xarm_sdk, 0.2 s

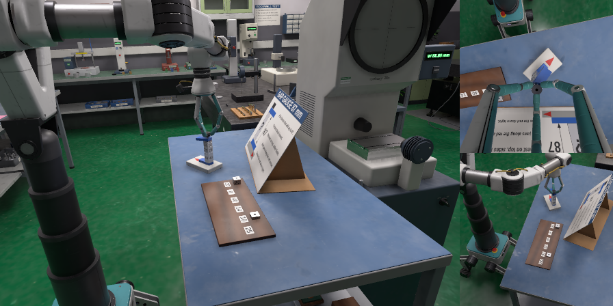R 500 170 147, 2 0 -100, 61 80 1, 18, tips 0 -14 199, 13 8 199, -14 8 199. Base. Camera 422 -883 498, 14 91 -38, 99 -17 -3
arm.set_servo_cartesian([500.3, 169.8, 147.0, 179.6, 0.9, 142.7])
arm.set_gripper_position(88)
arm.move_thumb(0.0, -14.2, 199.0)
arm.move_index(13.4, 8.4, 198.8)
arm.move_middle(-14.2, 8.4, 199.3)
base.move(0.0, 0.0, 0.0)

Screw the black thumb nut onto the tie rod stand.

arm.set_servo_cartesian([500.4, 170.8, 144.0, 179.6, 0.9, 142.7])
arm.set_gripper_position(17)
arm.move_thumb(0.0, -7.2, 197.0)
arm.move_index(4.8, 4.9, 195.8)
arm.move_middle(-3.0, 2.4, 195.3)
base.move(0.0, -0.1, 0.0)
